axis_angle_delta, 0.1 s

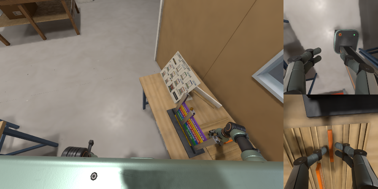R 321 -530 61, 0 1 -100, 95 31 0, 20, tips 0 -19 145, 12 18 146, -12 18 146. L 151 252 241, 0 3 -100, -4 -100 -3, 49, tips 0 34 146, 12 -32 146, -12 -32 146. Base. Camera 121 0 943, 55 1 -83, 2 -100 0

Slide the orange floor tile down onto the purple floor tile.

right position: 0.0 -0.1 -2.0; rotation: -0.82 -0.18 -0.54 0.2; gripper: 1.8; thumb: 0.0 -0.1 0.0; index: 0.0 0.1 0.0; middle: 0.0 0.1 0.0
left position: 0.0 0.0 0.0; gripper: 5.0; thumb: 0.0 0.0 0.0; index: 0.0 0.0 0.0; middle: 0.0 0.0 0.0
base: 0.0 0.0 0.0
